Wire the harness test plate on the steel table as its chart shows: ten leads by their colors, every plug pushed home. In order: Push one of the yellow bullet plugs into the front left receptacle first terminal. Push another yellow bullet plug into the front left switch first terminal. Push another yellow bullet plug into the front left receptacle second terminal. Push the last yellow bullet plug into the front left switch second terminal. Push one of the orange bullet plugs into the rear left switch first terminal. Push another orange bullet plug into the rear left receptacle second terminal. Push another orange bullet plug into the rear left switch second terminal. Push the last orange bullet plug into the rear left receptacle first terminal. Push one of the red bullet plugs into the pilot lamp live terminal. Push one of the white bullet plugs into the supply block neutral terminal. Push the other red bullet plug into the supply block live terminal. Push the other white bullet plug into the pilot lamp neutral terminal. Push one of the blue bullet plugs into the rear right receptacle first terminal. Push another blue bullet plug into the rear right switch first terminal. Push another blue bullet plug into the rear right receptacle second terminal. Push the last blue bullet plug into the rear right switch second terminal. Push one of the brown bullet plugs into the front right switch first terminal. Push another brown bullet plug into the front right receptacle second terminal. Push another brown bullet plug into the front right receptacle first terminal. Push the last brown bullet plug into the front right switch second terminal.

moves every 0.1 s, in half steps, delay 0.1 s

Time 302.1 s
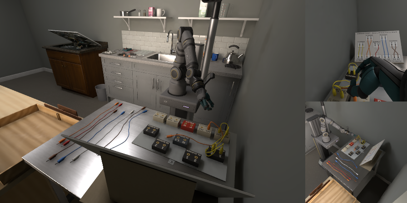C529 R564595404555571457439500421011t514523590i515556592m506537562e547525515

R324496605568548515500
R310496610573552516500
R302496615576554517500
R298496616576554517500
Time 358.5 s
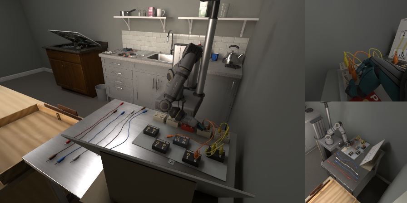C529 R566623401580559513530480407012t516522590i514556591m506536561e554544456

R489494498
R472482495t497501500e497500500
R455462493501502502500
R441438490501502504500t499500500
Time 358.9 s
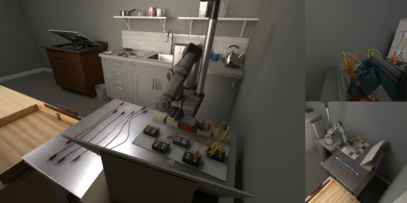C529 R563621400579559513530481407011t513523590i514556591m506536562e553544456

R439428490500506517500t501500500
R439438490501512532500
R439456487502522550500
R432474485505530568500t501499500
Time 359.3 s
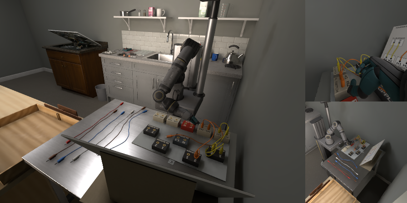C529 R552611398568573508526487404011t514523590i514556591m506536562e551537465

R421486483506536584500e509450597
R413492482508540593500e511460593
R409496479507540599500e523474577
R408496475505542600500e556496546
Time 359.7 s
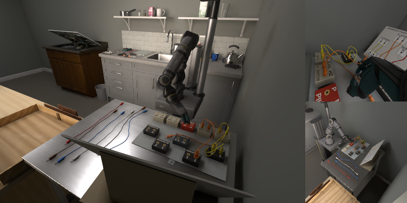C529 R538611395526597502508500400011t515522590i514556591m506536562e553530479

R412500474505538595500e595524513
R424506473502534588500e622548484
R440520479503528572500e618562469
R457538484501522553500
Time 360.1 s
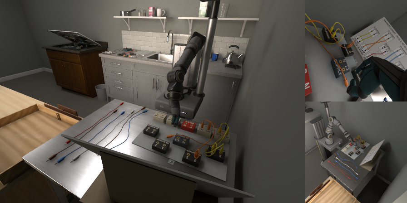C529 R524613391481598503489501401011t515522590i514556591m506536562e568535479

R470548492503514535500
R482546496
R490534500
hold
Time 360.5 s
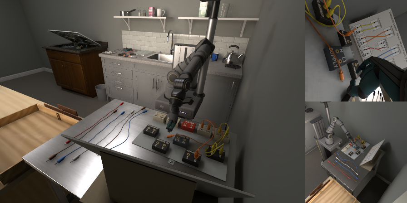C529 R521619390470595505485500401011t515522590i514556591m506536562e575541474

R498508501498500501500
R498502501
hold
hold
